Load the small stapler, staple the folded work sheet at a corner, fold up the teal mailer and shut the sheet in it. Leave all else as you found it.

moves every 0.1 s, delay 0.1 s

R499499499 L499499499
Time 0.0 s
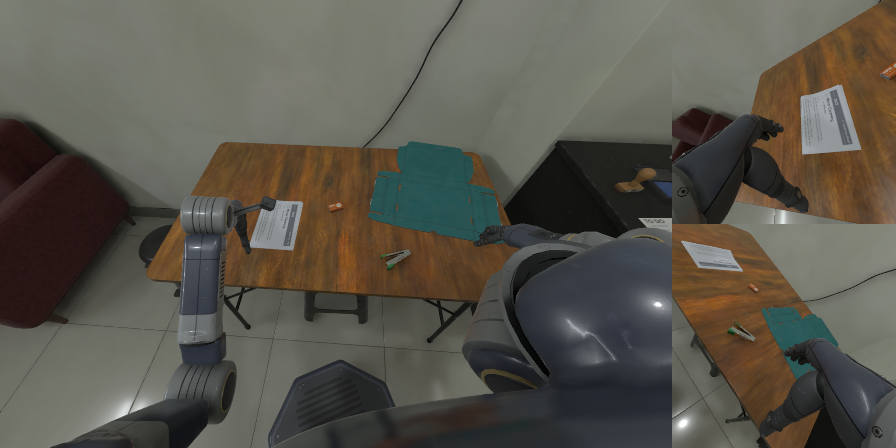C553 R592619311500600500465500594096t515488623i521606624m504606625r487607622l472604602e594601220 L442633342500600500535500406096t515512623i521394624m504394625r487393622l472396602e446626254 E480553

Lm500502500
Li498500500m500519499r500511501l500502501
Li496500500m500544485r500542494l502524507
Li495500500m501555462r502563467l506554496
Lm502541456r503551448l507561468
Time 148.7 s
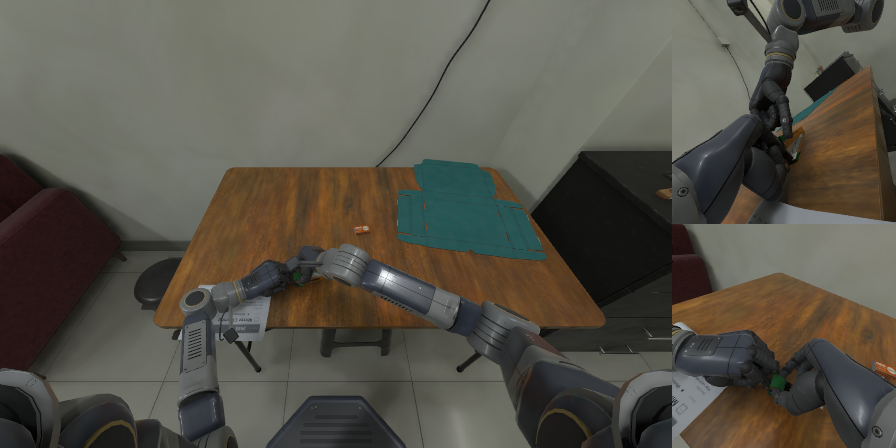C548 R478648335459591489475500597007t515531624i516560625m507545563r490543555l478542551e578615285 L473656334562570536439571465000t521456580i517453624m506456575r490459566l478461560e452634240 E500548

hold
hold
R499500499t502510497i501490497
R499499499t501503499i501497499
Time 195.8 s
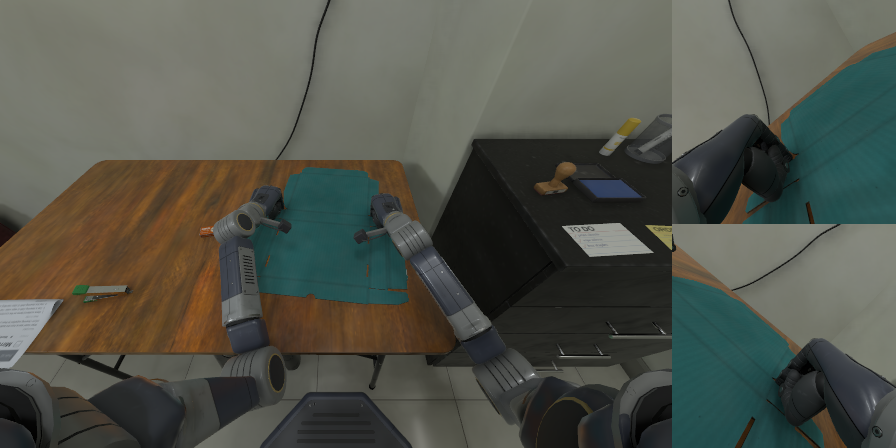C548 R531634377492587548486451586000t521544580i517548625m507543575r490540566l478539560e579626266 L459634385509587548483549414000t521456580i517452625m506456575r490460566l477461560e466627269 E500548

R486500475495499499500 L487499471496500501500
R486500475497499499500 L486499472497499501500
R486501475498499500500e495505488 L486500471498499500500
R487501475498499500500e494505487 L487500471498500500500
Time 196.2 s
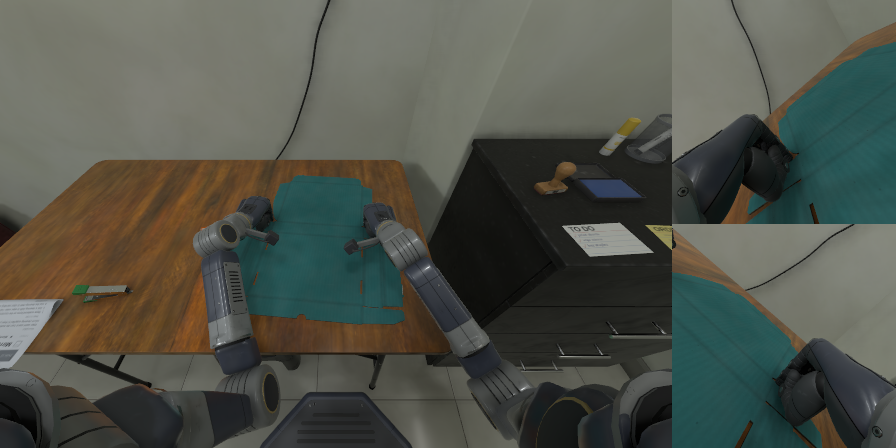C548 R524634365493590542484457589000t521544580i517548625m507543575r490540566l478539560e575629260 L452634371507590542484543411000t521456580i517452625m506456575r490460566l477461560e463631259 E500548

R487501475e490507485 L487500471
R486501475499499500500 L486500471499499500500
R486501475 L486500470
R486501475499499499500 L486500470499499500500i499501499
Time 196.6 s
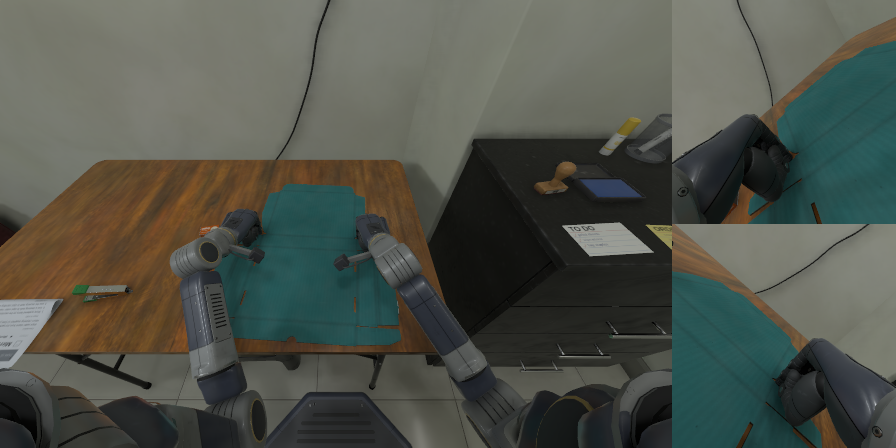C548 R519633355492591541483459589000t521544580i517548625m507543575r490540566l478539560e572631255 L447633360507591541485541410000t521456580i517452625m506456575r490460566l477461560e459633251 E500548

R486501474 L486500470
R486501474500499500500 L486500471500499500500
R487501475 L487500471500499500500i500501500
R487501475500499500500 L487500471
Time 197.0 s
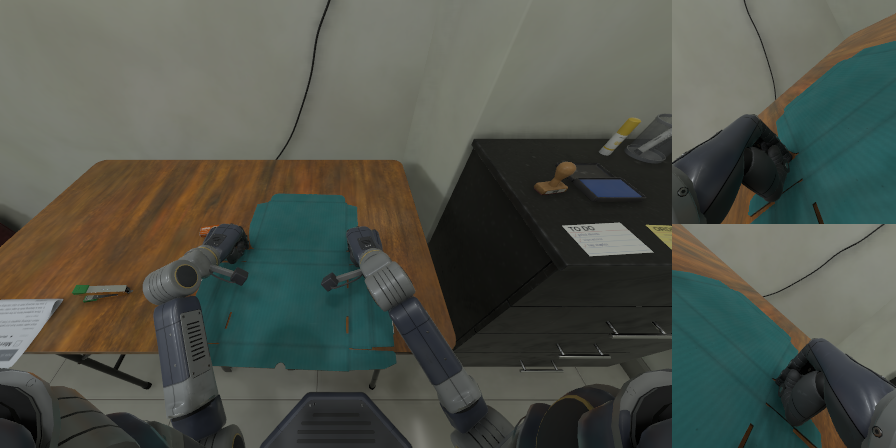C548 R512633343492591540482459589000t521544580i517548625m507543575r490540566l478539560e562634241 L440633345506591541486541410000t521456580i517452624m506456575r490460566l477461560e452634235 E500548

R487501476 L487500471500499500500i499499501
R488501478500499500500e475497470 L488499474i500502499
R494496487e489498488 L491494486
R501490498e508501511 L495489497
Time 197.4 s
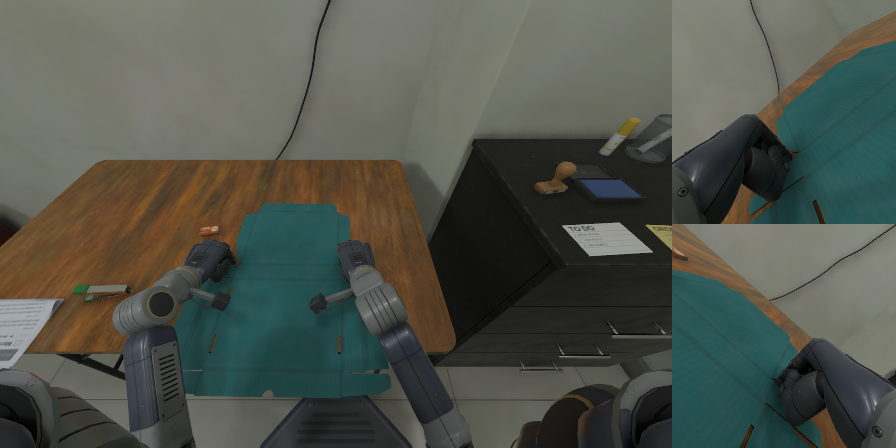C548 R507633333491591540481459589000t521544580i517547624m507543575r490540566l478539560e553633231 L434633334505591541487541410000t521456580i517454624m506456575r490460566l477461560e449632226 E500548

R505486504i500499500e520502525 L497486503
R505486503i500501500 L498486503
Ri500502501 L498491501
R501497499i500502501
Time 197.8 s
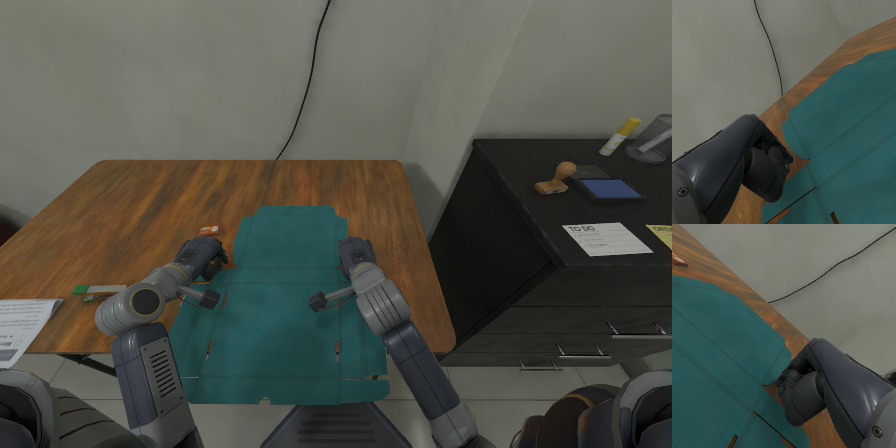C548 R508628334491591540481459589000t521544580i518545624m507543575r490540566l478539560e560634238 L433628334506591541487541410000t521456580i518455623m506456575r490460566l477461560e451634232 E500548

hold
hold
hold
hold
L501500499
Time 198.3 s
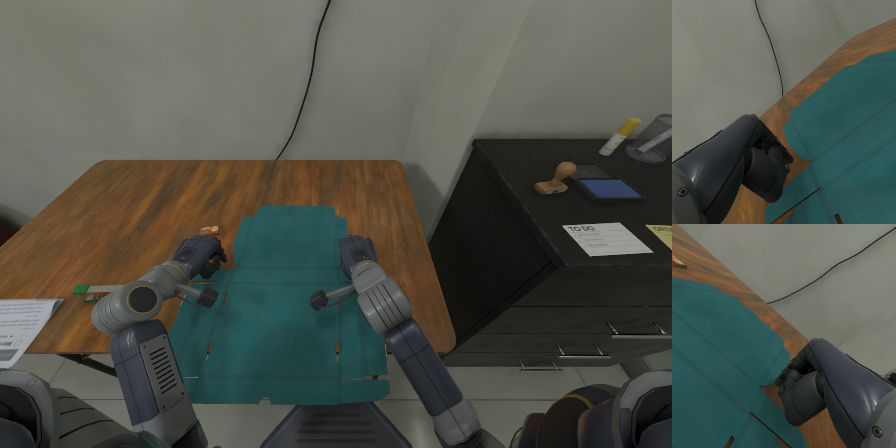C548 R509628334491591540481459589000t521544580i518547624m507543575r490540566l478539560e560634239 L432627334505591541487541410000t521456580i518455623m506456575r490460566l477461560e452634233 E500548

R501500500
hold
L501499500
hold
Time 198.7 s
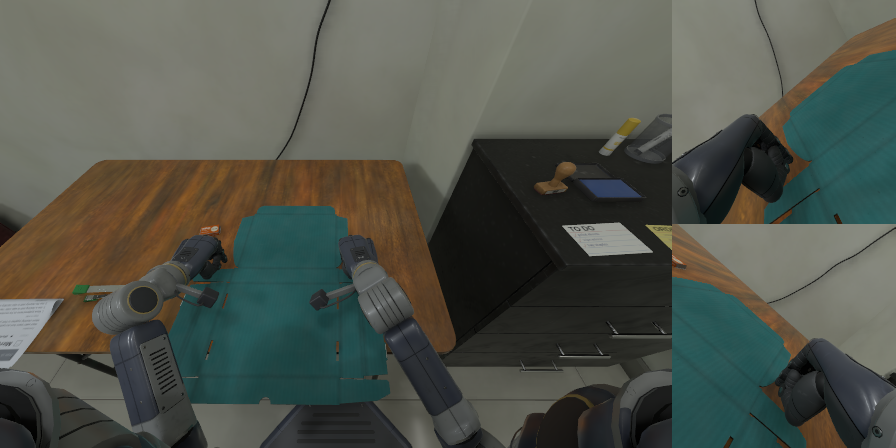C548 R509628334491591540481459589000t521544580i518547624m507543575r490540566l478539560e560634239 L432627335505591541487541410000t521456580i518455623m506456575r490460566l477461560e452634233 E500548

hold
R500497499e502498502 L500498499e499498500
R500491499e502492502 L500492499e499492500
R500484499e502484502 L501484499e500484500
